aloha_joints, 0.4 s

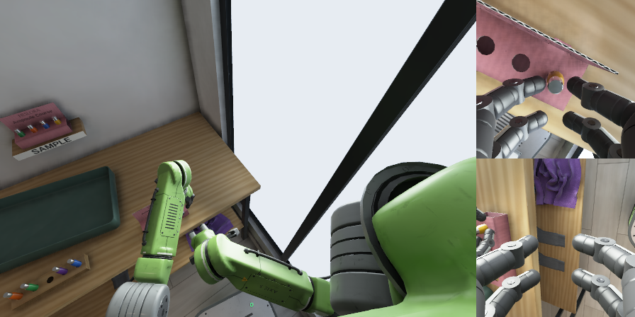R joints -51 -43 41 114 128 110 1, 326 -11 115, 44 9 -89, -88 -17 -45, 30, tips 19 -23 146, 18 23 147, -18 23 146, -18 -23 147. L joints -27 -5 49 57 131 119 -69, 504 27 66, 14 10 -99, 59 -81 0, 19, tips 18 17 147, 18 -17 147, -18 -15 146, -18 15 146. Torso joints 769. Base. Camera 101 -31 808, 56 -25 -79, -40 -92 0
[-0.467, -0.084, 0.852, 0.994, 2.284, 2.073, -1.199, 0.15, 0.018, 0.017, 0.147, 0.018, -0.017, 0.147, -0.018, -0.015, 0.146, -0.018, 0.015, 0.146, -0.890, -0.753, 0.714, 1.982, 2.231, 1.913, 0.025, 0.24, 0.019, -0.023, 0.146, 0.018, 0.023, 0.147, -0.018, 0.023, 0.146, -0.018, -0.023, 0.147, 0.769, 0.000, 0.000, 0.000]

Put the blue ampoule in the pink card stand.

[-0.428, -0.180, 1.059, 1.025, 2.151, 2.290, -1.391, 0.16, 0.018, 0.017, 0.147, 0.018, -0.018, 0.147, -0.018, -0.017, 0.146, -0.018, 0.017, 0.146, -0.892, -0.753, 0.714, 1.982, 2.230, 1.913, 0.025, 0.24, 0.019, -0.023, 0.147, 0.018, 0.023, 0.147, -0.018, 0.023, 0.146, -0.018, -0.023, 0.146, 0.769, 0.000, 0.000, 0.000]
